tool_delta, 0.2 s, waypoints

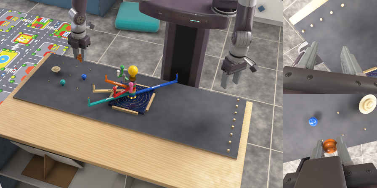R -245 1053 1428, 0 100 0, -91 0 41, 31. L 418 977 1183, 0 100 0, -86 0 -51, 54. Base. Camera 1156, 3 67 75, 100 -5 0

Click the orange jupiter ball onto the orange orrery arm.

R523454479501500500469 L501500500500500500500 B500500500
